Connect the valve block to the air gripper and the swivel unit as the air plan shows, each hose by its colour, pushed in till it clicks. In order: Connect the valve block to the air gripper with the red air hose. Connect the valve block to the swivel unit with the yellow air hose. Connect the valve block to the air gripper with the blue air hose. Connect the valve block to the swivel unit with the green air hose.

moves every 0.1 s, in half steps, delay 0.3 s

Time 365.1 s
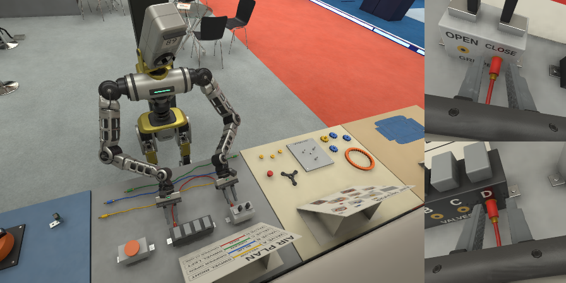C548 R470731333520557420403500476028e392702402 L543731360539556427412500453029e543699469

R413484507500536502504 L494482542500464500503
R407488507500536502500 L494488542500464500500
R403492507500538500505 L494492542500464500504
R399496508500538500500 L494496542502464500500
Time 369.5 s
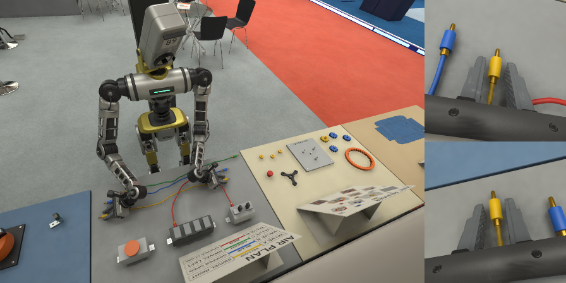C548 R390746343424558471465500594025e383708411 L537746398577559526532500405025e499711455

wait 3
R502480498500492500500 L498480496500506500500
R507460495500484500500 L497460492500514500500e497506514
R509454491500476500500 L491454485500524500500e494508518
R513456487500470500500 L484458476500530500500
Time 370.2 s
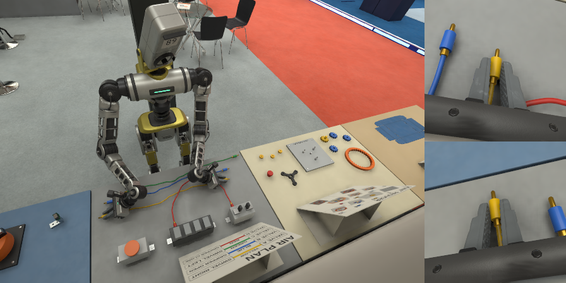C548 R390746343424558471464500593014e382708411 L537746397577559525531500405014e499711456

R517462486500464500500 L479462472500534498500
R521468486500464500500 L475466469500536498500e496508516
R523474486500464500500 L471472467500536500500e493506513
R526476484500464500500 L468476463500534500500
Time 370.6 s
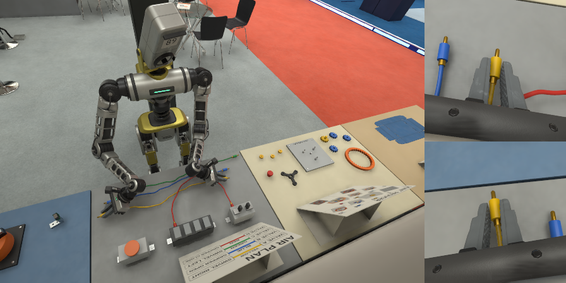C548 R393736340431558456447500585014e375706412 L535736393580559510512500401014e499712459

R526480482500464500500 L468482461500534500500
R528484483500464500500 L466486460500536500500
R530488485500464500500 L464488460500536500500
R530490485500462500500e473490505 L462490460500536500500
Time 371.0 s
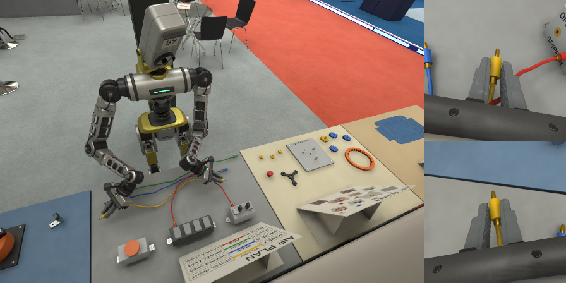C548 R398730337446558439426500567014e368704412 L528730386580558489486500401014e498713461

R530494483500462500500 L462492458498536500500
R530496483498464500500 L462496458500534502500
R530500483500464500500 L462500458500534502500
R532502483500464500500 L462502456500536500500
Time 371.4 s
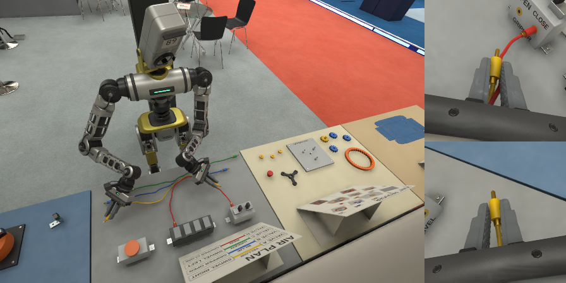C548 R405728333467558426409500541014e362701412 L519728376573558465457500410014e499713462

R532504483500464498500 L466504458498536500500
R530508483500464498500 L468508459500536500500
R528512483500464500500 L470512459500536500500
R528516481500462500500 L472516459500534500500
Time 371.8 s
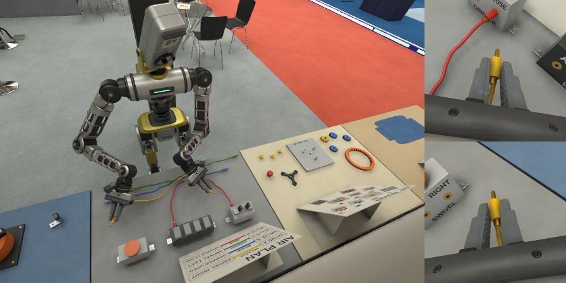C548 R411728330485558420402500518014e357697412 L512728368563558449437500422014e502713462

R528520479500462500500 L476520461500534502500
R526520478500464500500 L480522462500536502500
R524522478500466500500 L485524464500534500500
R520524478500470500500 L493524467500530500500
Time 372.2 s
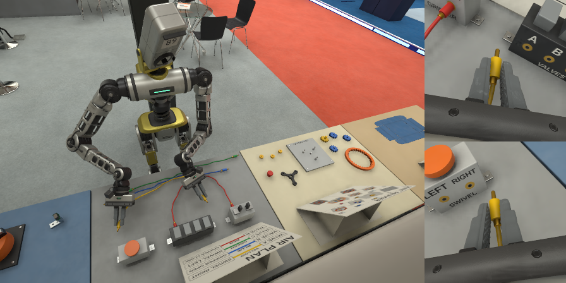C548 R417731326508558419400500491014e353693410 L506731359548558435419500441014e506712461

R518526476500478498500 L499526468500520500500
R513526475500488498500 L503526472500512500500
R508516485 L502516482
hold
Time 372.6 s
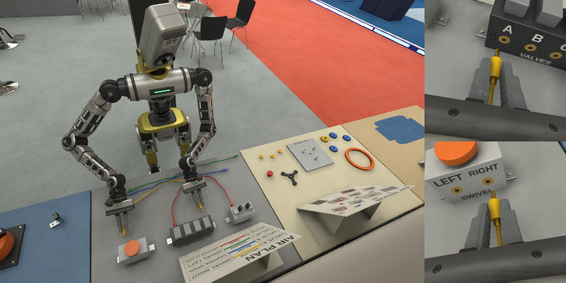C548 R423737320528558423406500466014e353690407 L504737350531559425407500462014e511711459

R500500500
hold
hold
R502500496 L502500496
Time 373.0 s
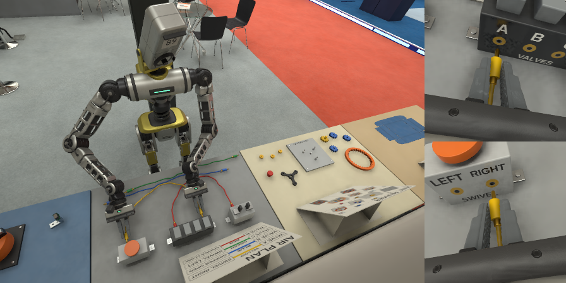C548 R424739318529557424407501464014e354691406 L504739348529559424407500464014e512710458

R503500492 L503500490
R503502488 L503500488
R503502488 L503498488
R505500490 L505500490
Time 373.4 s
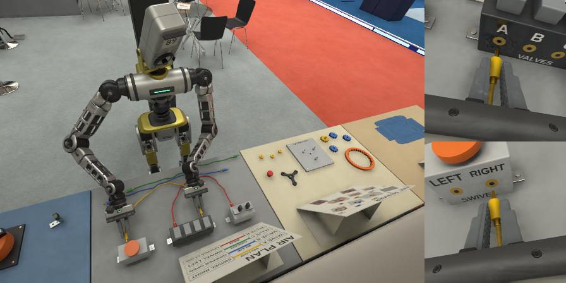C548 R424739317529557424407500464014e355691406 L504739347529559424407500464014e512710457

R505500490 L505500490
R503500488 L503500490
R503498488 L503500488
R503498486 L505500488
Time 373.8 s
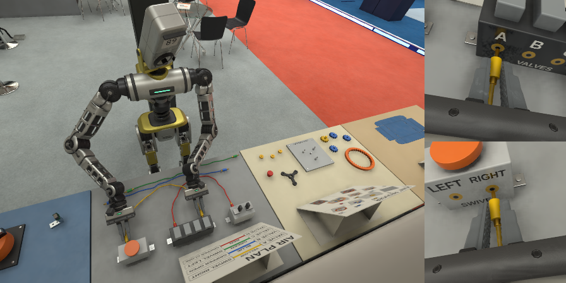C548 R425739315529558424407500465014e357691404 L505739345529559424407500464014e512709455

R505502486 L505500486
R505502486 L505500486
R505502486 L505500486
R506502482 L508500483
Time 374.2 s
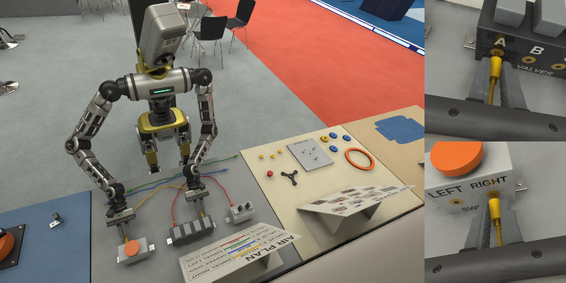C548 R426739313529558424407500464014e358691403 L506739343529559424407500464014e512708453

R506502480 L508500481
R506502482 L508500481
hold
hold
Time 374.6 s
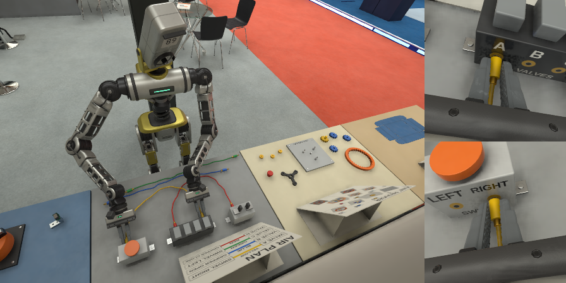C548 R426739311529558424407500464014e360691402 L506739341529559425407500464014e512707451

hold
R503500492 L503500492
R502500496 L502500496
R502500500 L500500500
R500500502 L500500502
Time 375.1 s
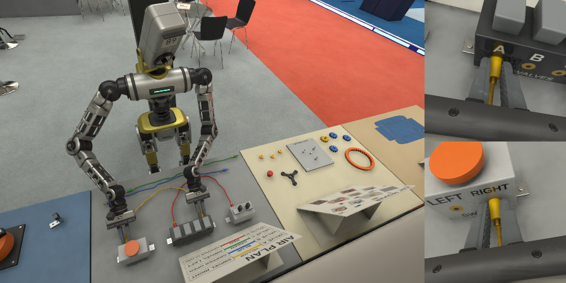C548 R426739311529558424406500465014e360691402 L506739341529559425407500464014e512707451

hold
R500498500500498500500
hold
hold
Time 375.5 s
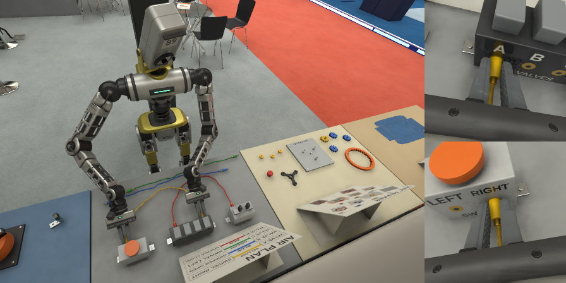C548 R426739311529558424406500465014e359691402 L506739341529559424407500464014e512707452

hold
hold
R500498502
hold
hold
R500498502500500500515 L500500502500500500514
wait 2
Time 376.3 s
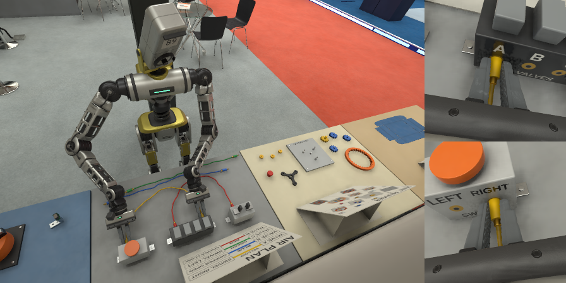C548 R426739311529558424407500464014e359691402 L506739341529559424407500464014e512707452

R500500502
R497490506500504500500 L500490504500496500500
R493470513500508500500 L498470516500492500500
R486458523500516500500 L501458528500484500500e487510513
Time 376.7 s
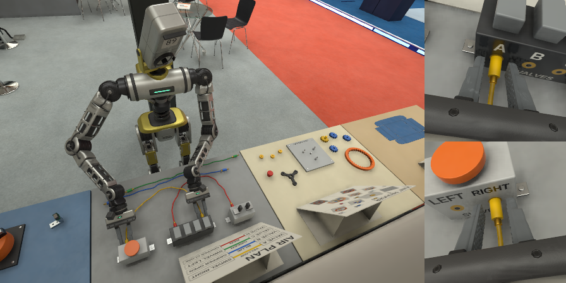C548 R426739312529558424407500464029e359690402 L506739342529559424407500464028e512707452

R479458528500526502500e492510517 L510458539500474500500e479512514
R475466534500534500500 L517464548500468500500
R470472539500536500500 L524470559500466500500
R466476543500538500500 L532478567502464500500
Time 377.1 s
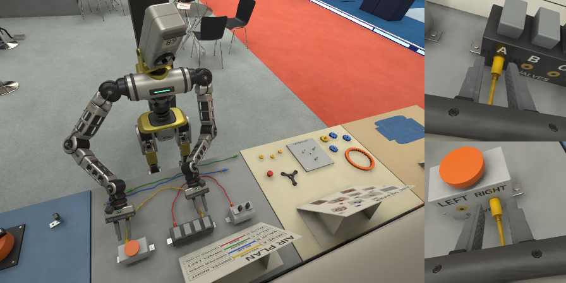C548 R423731316520558421403500475029e356691404 L507732347538559428411500454028e509709454

R465482545502538500500 L535482572502464500500
R463488549502536500503 L539486576500464500504
R463492551500536500500 L542492581500464500500
R461496552500536500504 L544496583500464500504
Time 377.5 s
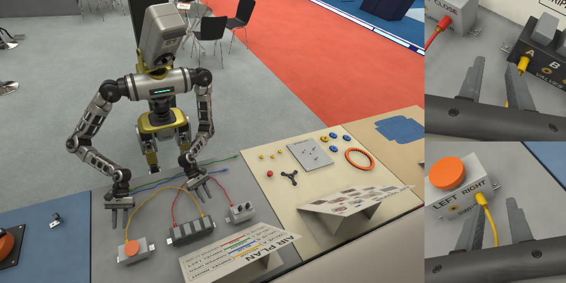C548 R415725327495559419400500506029e356694408 L514726363556559442428500430028e507712460

R460500554502536500500 L544500583502464500500
R461504552502538502505 L542504583502464500505
R463508553502538500500 L542506583500464500500
R465510553502536500504 L542508581500464500504
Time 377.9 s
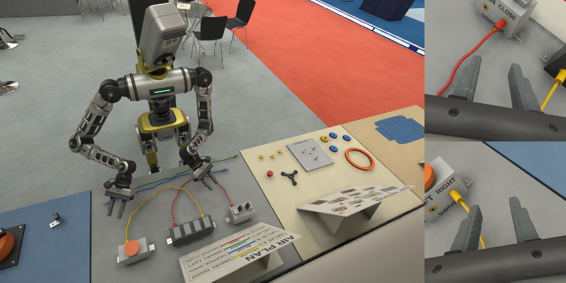C548 R408724337477559422404501529036e356697412 L522725379567560456446500416036e506715468

R465512551500536500500 L539510576502464500500e483508534
R467514547500536500505 L535514572502464500505e463508532
R469516545502536500500 L530518567500464500500e463506527
R472520541502536500500 L524518561500464500500e476504518
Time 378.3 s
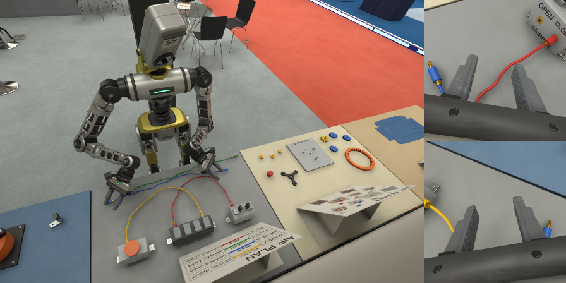C548 R399727349455559433417501556050e359701416 L532727398577560478473500404050e505717476

R476522536500536500500e530526519 L521520552502466500500e493502507
R481522528500536500500e543534530 L516524542502468500500e500500498
R486524523502532500500e558540542 L509524531500468500500
R490524517502528500500e559536538 L504522519500472500500
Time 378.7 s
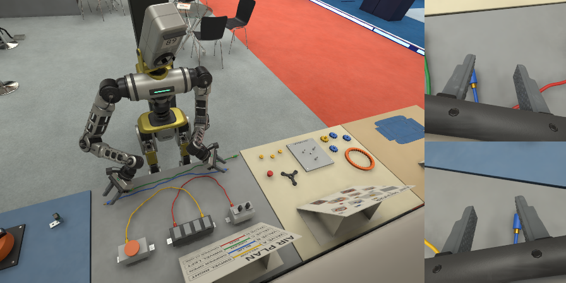C548 R393731358439560448435501576050e363706420 L536731411579561499498500400050e500718480

R495522512500522500500e548524525 L499520510500478500500e498498484
R497514506500514500500e531512513 L499514506500486500500e505498488
R500506502500506500500
hold
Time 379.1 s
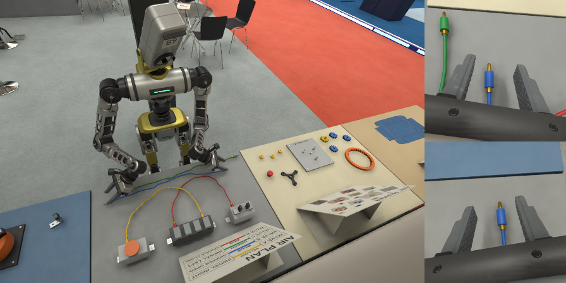C548 R391736361430560461451500587050e374713428 L537736414578561514517500402050e498718478

hold
hold
hold
R500500498
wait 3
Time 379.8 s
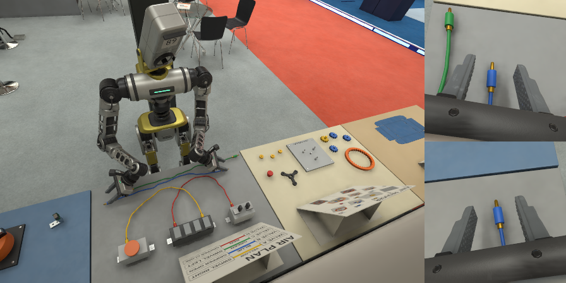C548 R391736361430561462453500588050e376713429 L537736415578561515519500402050e499717477

R496516496500500500483e507506511 L500516498500492500483
R493530493500498500480e516510524 L498532496500484500480e500496478
R494536495e519512530 L498536496500486500500e502496482
R498534498e520510526 L500534500500492500500
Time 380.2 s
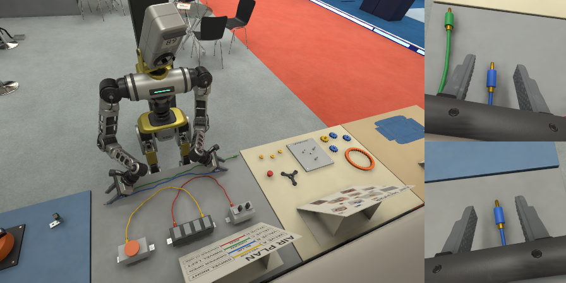C548 R391737361430561462453500588050e377714429 L537738415578561516521500402033e498717476

R500532500e514506517 L500530500500496500500
R500524500 L498522500
R498512500 L498512500
hold
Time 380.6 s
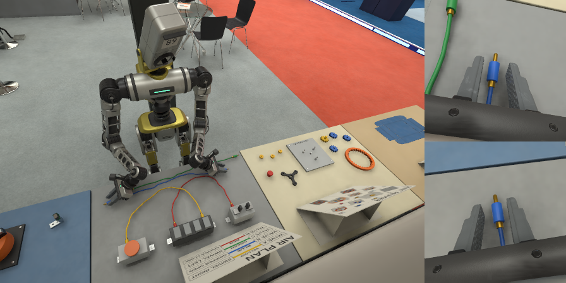C548 R390745360430561462452500588030e381716434 L537745414577560522528500404030e498717474

R500500500
R500500500500500500495 L500500500500500500495
hold
hold
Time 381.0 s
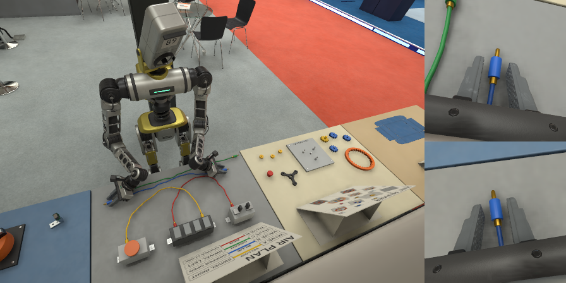C548 R390746360430560462452500588030e381716435 L537746414577560522528500404030e498717474

hold
R500500500500500500475 L502500500500500502475
hold
L500502500500500500500
